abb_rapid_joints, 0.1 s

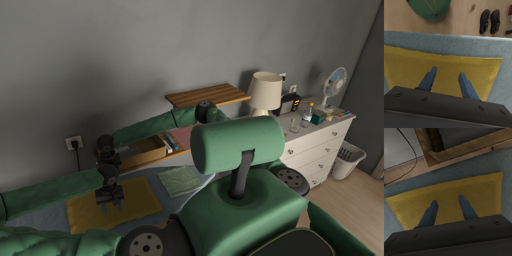R joints 94 8 -105 88 -87 76 83, 758 192 72, 3 0 -100, -7 -100 0, 50. L joints 98 61 -112 135 80 -77 65, 544 246 67, 2 1 -100, 17 98 1, 53. Torso joints 724. Base. Camera -256 344 975, 72 -45 -53, -50 -86 4
T_ROB_R: MoveAbsJ [94.3,7.9,-104.6,87.7,-87.2,75.7,83.0], vmax, fine, tool0;
T_ROB_R: g_MoveTo 49.7;
T_ROB_L: MoveAbsJ [98.2,60.6,-112.1,135.0,80.4,-77.0,65.1], vmax, fine, tool0;
T_ROB_L: g_MoveTo 52.6;
Set_torso [723.9];
Set_base [0.0,0.0,0.0];

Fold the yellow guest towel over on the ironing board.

T_ROB_R: MoveAbsJ [93.0,5.0,-104.1,82.0,-86.1,76.5,77.4], vmax, fine, tool0;
T_ROB_R: g_MoveTo 52.7;
T_ROB_L: MoveAbsJ [97.1,58.7,-111.1,134.5,81.0,-76.7,73.4], vmax, fine, tool0;
Set_base [0.0,0.2,0.0];
